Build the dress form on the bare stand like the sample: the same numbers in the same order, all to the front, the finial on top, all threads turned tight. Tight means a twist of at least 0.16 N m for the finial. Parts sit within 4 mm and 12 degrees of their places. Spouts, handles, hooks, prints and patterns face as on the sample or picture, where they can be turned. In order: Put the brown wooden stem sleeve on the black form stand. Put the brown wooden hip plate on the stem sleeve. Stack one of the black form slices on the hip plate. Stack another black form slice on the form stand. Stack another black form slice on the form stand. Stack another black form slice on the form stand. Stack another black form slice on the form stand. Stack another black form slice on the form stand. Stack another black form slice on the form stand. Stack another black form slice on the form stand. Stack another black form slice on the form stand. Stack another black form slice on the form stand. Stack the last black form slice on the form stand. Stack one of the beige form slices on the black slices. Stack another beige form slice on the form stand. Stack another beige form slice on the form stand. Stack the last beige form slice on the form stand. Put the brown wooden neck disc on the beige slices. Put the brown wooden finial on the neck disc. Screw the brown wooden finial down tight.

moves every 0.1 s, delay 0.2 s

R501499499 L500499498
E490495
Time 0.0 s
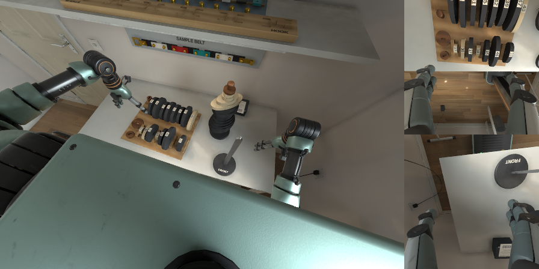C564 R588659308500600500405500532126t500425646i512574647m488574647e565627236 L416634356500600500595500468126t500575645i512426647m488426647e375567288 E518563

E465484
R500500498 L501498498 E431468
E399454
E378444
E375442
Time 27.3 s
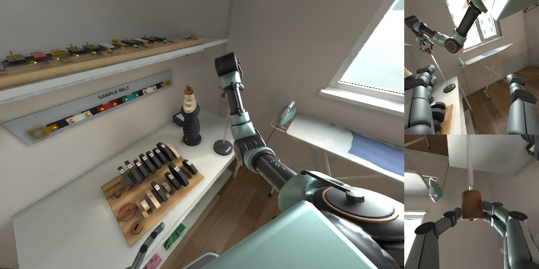C543 R542576421531568567410499543033t500475645i512525646m488525646e545594330 L482618262583495556553540425126t500575645i512426647m488426647e463611155 E474543

R500508499
R500506498
R500506498
R500506498
R500503499
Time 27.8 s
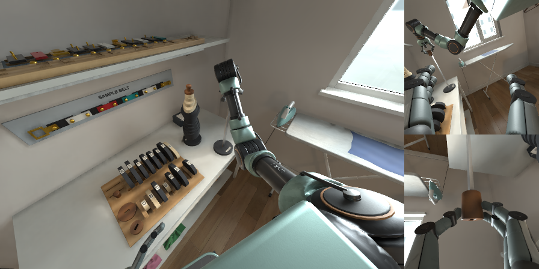C543 R542582421531568567410499543033t500475645i512525646m488525646e546597329 L482618262583495556553540425126t500575645i512426647m488426647e463611155 E474543

hold
hold
hold
hold
hold
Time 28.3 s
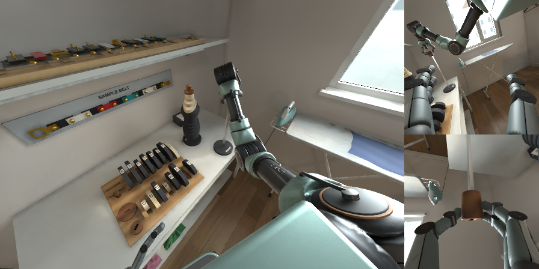C543 R542584421531568567410499543033t500475645i512525646m488525646e546598328 L482618262583495556553540425126t500575645i512426647m488426647e462611155 E474543

R500498498
hold
hold
R500509498
R500521497
R500533498499499500500
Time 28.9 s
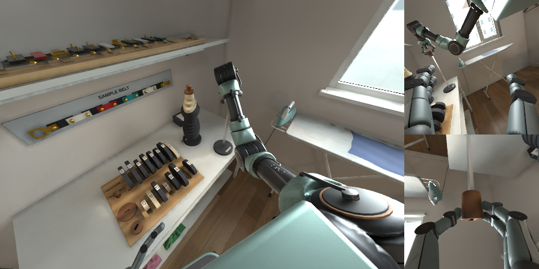C543 R542584421531568567410499543033t500475645i512525646m488525646e546598328 L482618262583495556553540425126t500575645i512426647m488426647e462611155 E474543

R499541498
R499546498
R499548497
R499548497
R499547498
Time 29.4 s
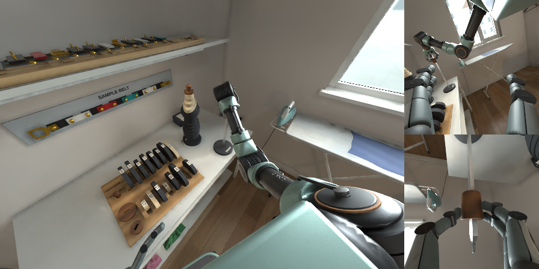C543 R542602421531568567409499542033t500475645i512524646m488525646e550606321 L482618262583495556553540425126t500575645i512426647m488426647e462611155 E474543

R499548497
R499548497
R499549497
R499549497
R499548497
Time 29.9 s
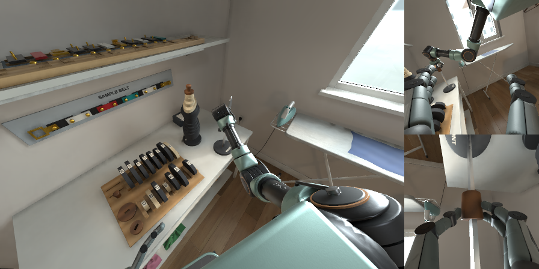C543 R542630421530568567409499542033t500475645i512524646m488525646e552615313 L482618262583495556553540425126t500575645i512426647m488426647e462611155 E474543

R499548497
R499548497
R499549497
R499549497500500500500
R499548497
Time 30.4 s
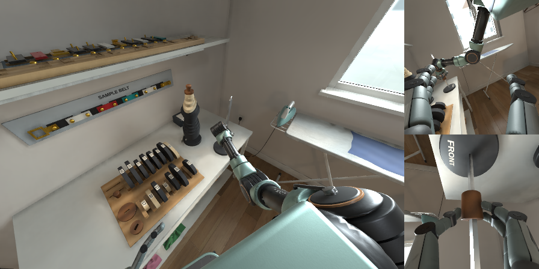C543 R542656421531568567409499542033t500475645i512524646m488525646e551619307 L482618262583495556553540425126t500575645i512426647m488426647e462611155 E474543

R499541497
R499533497
R499523496
R499515496
R499508496
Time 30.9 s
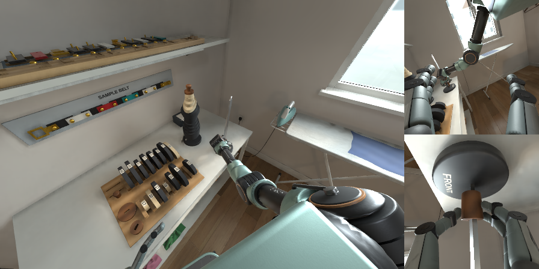C543 R542677421531568567409499542033t500475645i512524646m488525646e548619308 L482618262583495556553540425126t500575645i512426647m488426647e462611155 E474543

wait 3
R499500497t500514496i500488497m500487497
Rt500499500i500499500m500499500
R499499497t500499500i500501500m500501500
Rt500498500i500503500m500503500
Rt500497500i500504500m500503500
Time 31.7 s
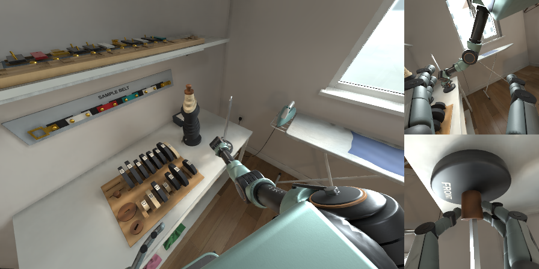C543 R542680421530568567409499542035t500473645i512525647m488526647e547618309 L482618262583495556553540425126t500575645i512426647m488426647e463611155 E474543

R500498498t500492500i500508500m500507500
R498495496t500484500i500516500m500516499
R496491491t500484500i500516500
R494486485m500511500
R491480479m500505500
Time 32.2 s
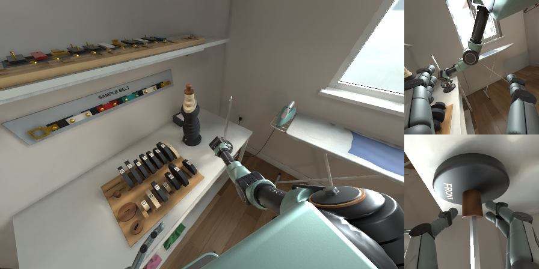C543 R541679420530568567409499542057t500462645i512536647m488537647e547619308 L482618262583495556553540425126t500575645i512426647m488426647e462611156 E474543

R489475474
R489472472
R492466471502502500500
R497461471503505500500
R506457470504509501500
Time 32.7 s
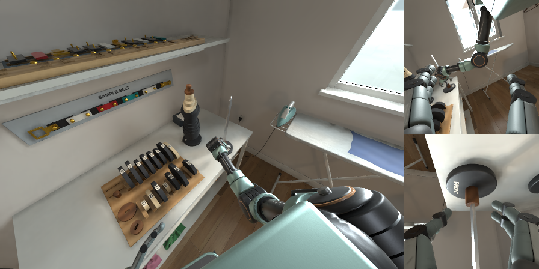C543 R536667408530568567409499542073t500454645i512545647m488544647e549626297 L482618262583495556553540425126t500575645i512426647m488426647e462611156 E474543

R512459471504513502500
R516467474504516503500
R516478479503517504500
R513489485502514503500
R508495491501509502500
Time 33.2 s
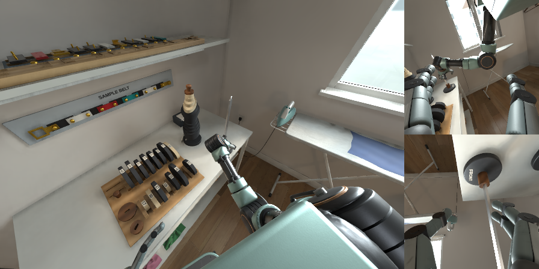C543 R541648393541565564420492560073t500454645i512545647m488545647e550630287 L482618262583495556553540425126t500575645i512426647m488426647e462611156 E474543

R504498496500505501500
hold
hold
hold
hold
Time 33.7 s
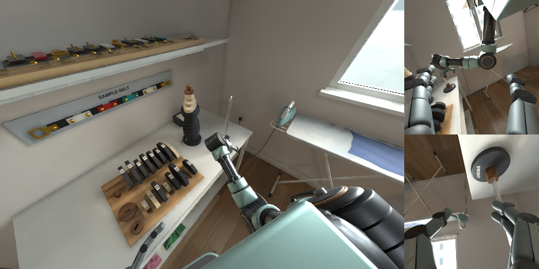C543 R544647390547566559428490569073t500454645i512545647m488545647e550630287 L482618262583495556553540425126t500575645i512426647m488426647e462611156 E474543

hold
R501500500
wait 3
B500502502
B499509507
B497519514
B496530522
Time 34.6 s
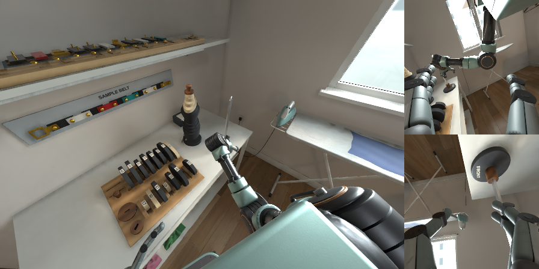C543 R544647390547566559428490568073t500454645i512545647m488545647e550630287 L482618262583495556553540425126t500575645i512426647m488426647e462611156 E474543

B495539530
B493548537
B491555542
B490561546
B490564549
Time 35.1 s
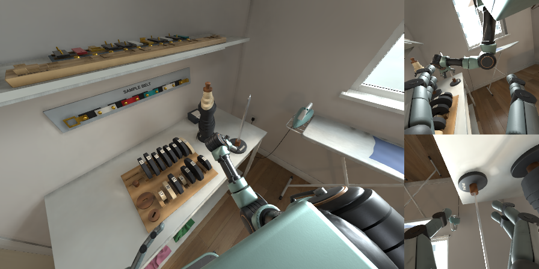C543 R544647390547566559428490568073t500454645i512545647m488545647e549630286 L482618262583495556553540425126t500575645i512426647m488426647e461611155 E474543

B489566551
B489568553
B489568553
B489566551
B489564550
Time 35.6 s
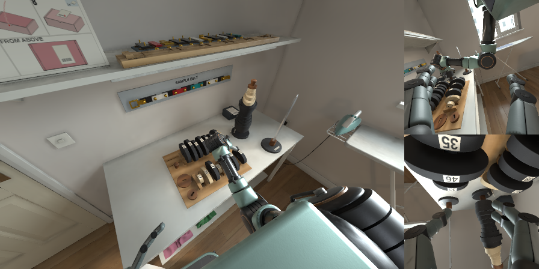C543 R544647390547566559428490569073t500454645i512545647m488545647e546630285 L482618262583495556553540425126t500575645i512426647m488426647e461611152 E474543

B491558544
B492553541
B493546535
B495536528
B496527521
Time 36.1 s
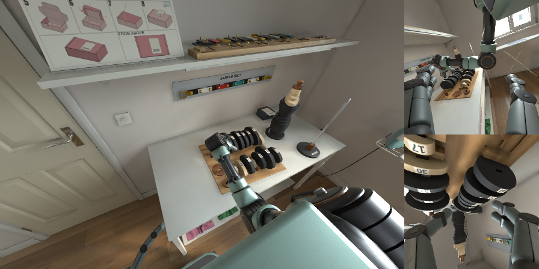C543 R544647390547566559428490569073t500454645i512545647m488545647e551630287 L482618262583494556553540425126t500575645i512426647m488426647e463611156 E474543

B498516513
B499507506
hold
hold
hold
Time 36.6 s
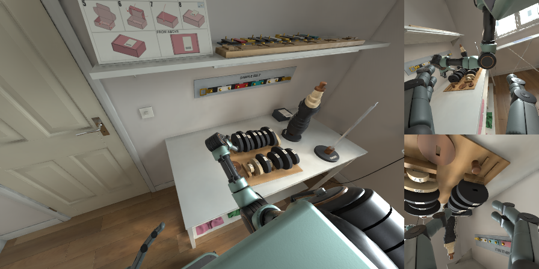C543 R545647391547566559428490569073t500454645i512545647m488545647e551630288 L483618262583494556553540425126t500575645i512426647m488426647e464611157 E474543

hold
hold
R502499496500504501500
R506502494500508502500
R508506492500512503500
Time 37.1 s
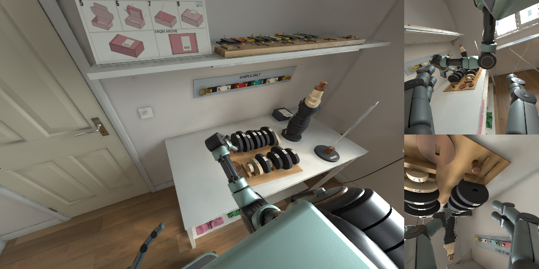C543 R544647390547566559428490568073t500454645i512545647m488545647e550630287 L482618262583495556553540425126t500575645i512426647m488426647e463611156 E474543

R509510490500514504500
R509513490499516504500
R509517491499518503500
R509521492499519502500
R509525492498518502500
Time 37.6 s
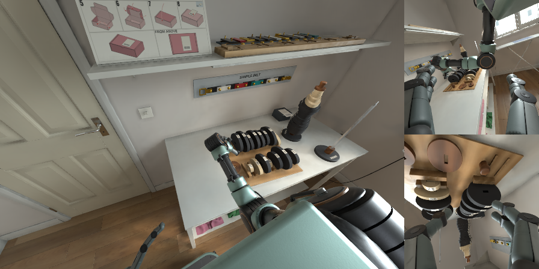C543 R548651386554569548445487582073t500454645i512545647m488545647e549629288 L482618262583495556553540425126t500575645i512426647m488426647e462611156 E474543

R509527492498518502500
R509529491498518501500
R508528490497517500500
R507526489497515499500
R505520490498512499500
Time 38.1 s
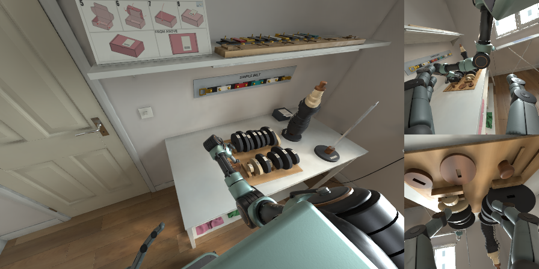C543 R553665381565572525476488596073t500454645i512545647m488545647e547627294 L482618262583495556553540425126t500575645i512426647m488426647e462611156 E474543

R504515491499508499500
R502507494499504500500
hold
R500499499
hold
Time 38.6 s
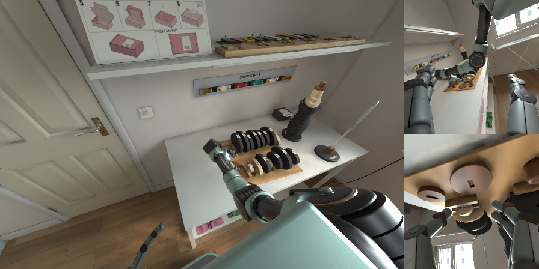C543 R555675377570571510494492599073t500454645i512545647m488545647e545625298 L482618262583495556553540425126t500575645i512426647m488426647e463611156 E474543

R501500500
R507503502
R514508504501499500500
R520514506501499501500
R522519507500498501500
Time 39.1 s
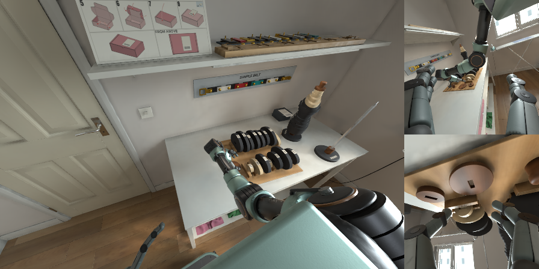C543 R556676377569571509495492600073t500454645i512545647m488545647e546624299 L482618262583495556553540425126t500575645i512426647m488426647e463611156 E474543

R514519505
R505518501
R500514499
R499508499
R495504498
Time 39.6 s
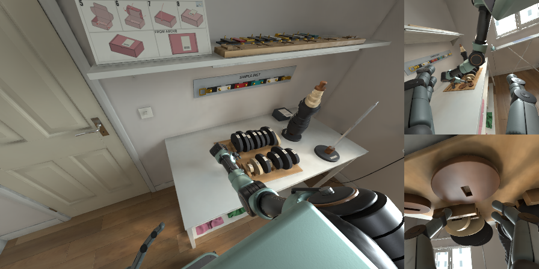C543 R564686380569572511493492599073t500454645i512545647m488545647e549623301 L482618262583495556553540425126t500575645i512426647m488426647e462611156 E474543

R490500496
R483499494
R478499493
R475499492
R473499492
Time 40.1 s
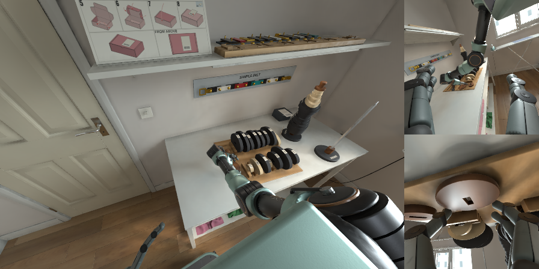C543 R559688379569572511493492599073t500454645i512545647m488545647e546623301 L482618262583495556553540425126t500575645i512426647m488426647e462611156 E474543

R476499493
R481499494
R486499495
R490499496
R494499497
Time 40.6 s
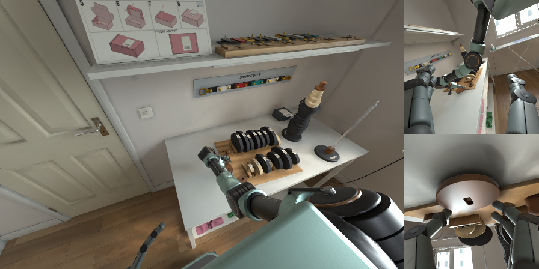C543 R547688375569572511493492599074t500454645i512545647m488545647e539623300 L482618262583495556553540425126t500575645i512426647m488426647e463611156 E474543

hold
hold
hold
hold
hold
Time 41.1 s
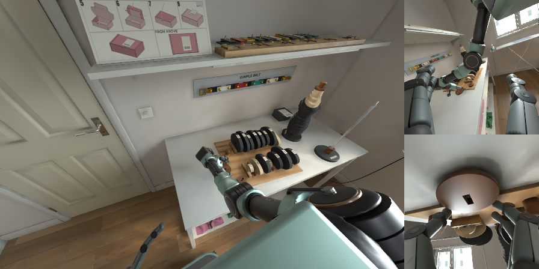C543 R545688375569572511492492599074t500454645i512545647m488545647e537623299 L482618262583495556553540425126t500575645i512426647m488426647e463611156 E474543

R501499500
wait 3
R501498499t500492500i500508500m500508500
Rt500485500i500514500m500515500
hold
R500499499
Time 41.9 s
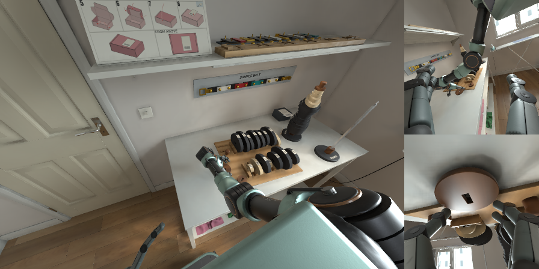C543 R545688375569572511492492599076t500453645i512546647m488546647e537623299 L482618262583495556553540425126t500575645i512426647m488426647e463611156 E474543

Rt500497500
hold
hold
R499499499
R495499498500498500500
R491499497500495500500
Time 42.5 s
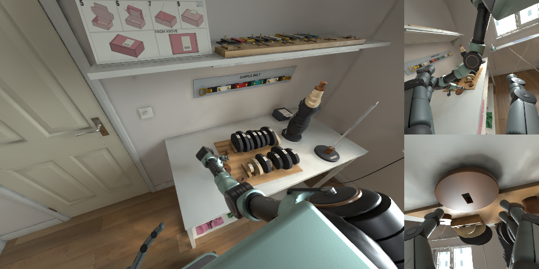C543 R545688375569572511492492599103t500439645i512559647m488559647e537623299 L482618262583495556553540425126t500575645i512426647m488426647e463611156 E474543

R488499495500493500500
R488499495500493500500
R490500497500495500500
R494503498500497499500
R497505499
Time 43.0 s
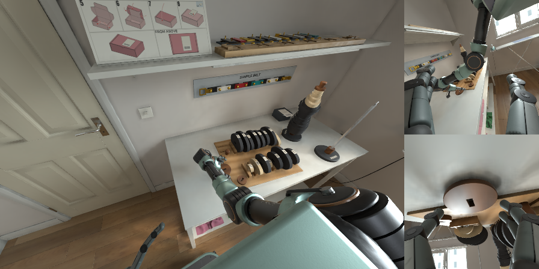C543 R541688374568572516485492599103t500439645i512559647m488559647e535624295 L482618262583495556553540425126t500575645i512426647m488426647e463611156 E474543

R499505499
hold
R501500499
hold
hold
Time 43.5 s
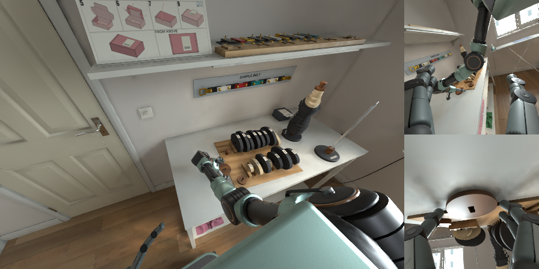C543 R538690373568571518481492598103t500439645i512559647m488559647e534624295 L482618262583495556553540425126t500575645i512426647m488426647e463611156 E474543

Rt500507500i500496500m500496500
R500500500501499500500t500514500i500488500m500488500
Rm500488500
Rt500500501i500499500m500499500
Rt500501501i500499501m500501501
R501499499t500504501i500496501m500499501
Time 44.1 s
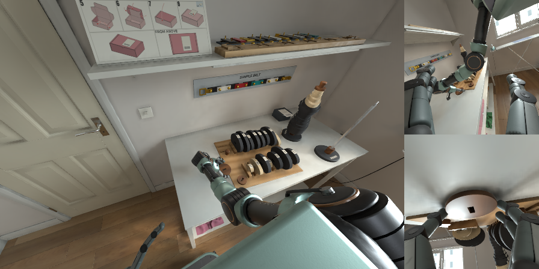C543 R538690374567571519481492598086t500448645i512552647m488550647e534624295 L482618262583495556553540425126t500575645i512426647m488426647e463611156 E474543

Rt500507500i500494500m500496500
Rt500507500i500494500m500495500
Rt500507500i500493500m500496500
R500498499i500492500m500496500
R500491499t500507500i500491500
